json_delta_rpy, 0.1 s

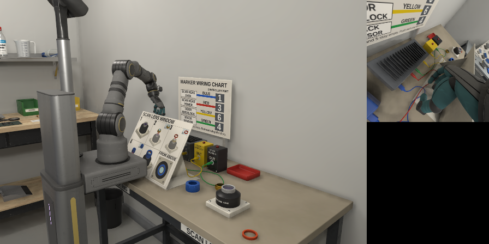R 445 201 222, 4 26 -96, 0 -97 -26, 18, tips 13 18 90, 14 60 92, 6 37 62. Base. Camera -478 -1128 531, 63 75 -21, 77 -64 0

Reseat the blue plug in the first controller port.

{"done": true}
